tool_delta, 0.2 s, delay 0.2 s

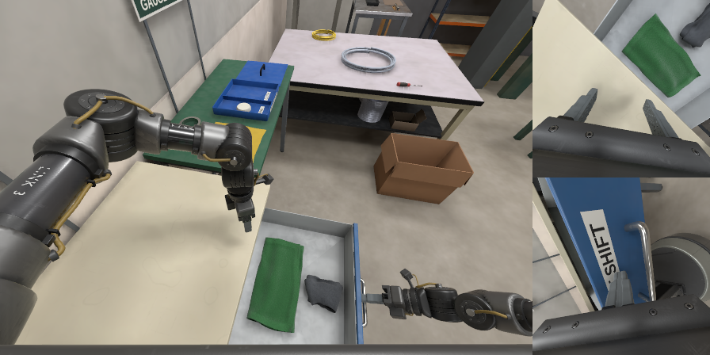R 306 780 153, -80 57 17, 56 82 -13, 0. L -69 605 350, 0 100 0, 29 0 -96, 81. Base. Head 0 50. Camera 1548, 0 77 64, 100 0 0

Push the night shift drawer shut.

R501455564500500500501 L500499500 B500500500
